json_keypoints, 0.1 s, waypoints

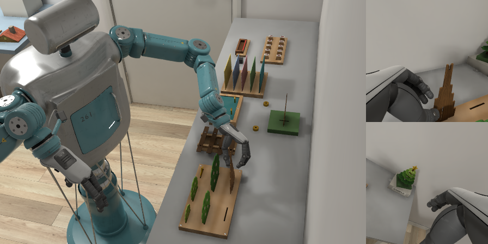R 496 -334 391, 0 0 -100, 100 0 0, 96, tips 15 -12 123, 21 106 124, 4 106 125. L 608 160 105, 22 -60 -77, -94 -35 0, 21, tips 15 -29 124, 21 -64 125, 4 -65 125. Base. Camera 1097 -653 1133, -49 57 -66, 80 59 -8
{"right": {"points": [496.2, -334.6, 511.1, 438.2, -334.4, 391.1, 554.2, -334.4, 391.1], "thumb": [15.0, -12.0, 123.1], "index": [21.2, 105.6, 124.2], "middle": [4.1, 106.3, 125.3]}, "left": {"points": [581.0, 231.7, 196.9, 588.7, 152.7, 104.6, 626.8, 166.9, 104.6], "thumb": [14.8, -29.1, 123.9], "index": [21.1, -64.5, 124.9], "middle": [4.0, -65.1, 125.0]}, "base": [0.0, 0.0, 0.000]}

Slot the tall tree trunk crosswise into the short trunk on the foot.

{"right": {"points": [496.0, -334.3, 511.0, 438.0, -334.3, 391.0, 554.0, -334.2, 390.9]}, "left": {"points": [585.1, 222.5, 184.8, 593.0, 143.4, 92.6, 631.1, 157.7, 92.6], "thumb": [14.9, -29.3, 123.9], "index": [21.1, -64.0, 124.9]}, "base": [-0.1, 0.1, 0.000]}
